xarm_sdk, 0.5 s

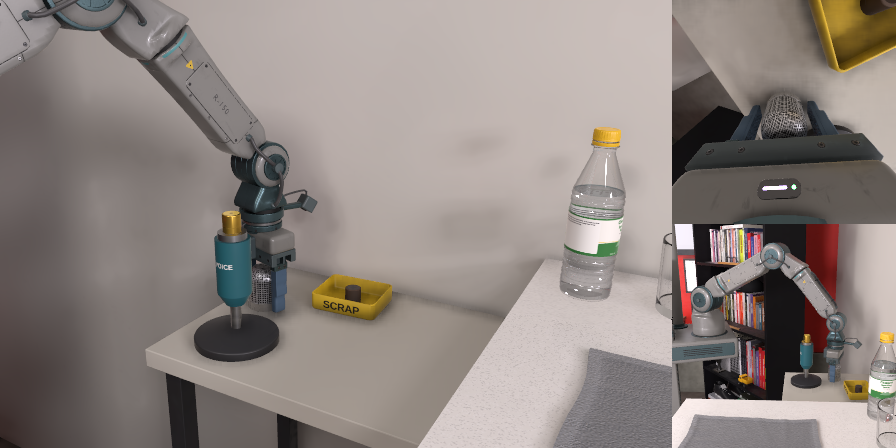R 518 -366 816, 0 0 -100, -63 -78 -1, 66. Camera -397 -623 1260, 94 14 -32, 15 -99 1
arm.set_servo_cartesian([517.9, -366.0, 816.1, -179.7, -0.1, -39.0])
arm.set_gripper_position(512)

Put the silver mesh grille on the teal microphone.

arm.set_servo_cartesian([517.3, -366.1, 815.9, -179.7, -0.2, -39.0])
arm.set_gripper_position(442)
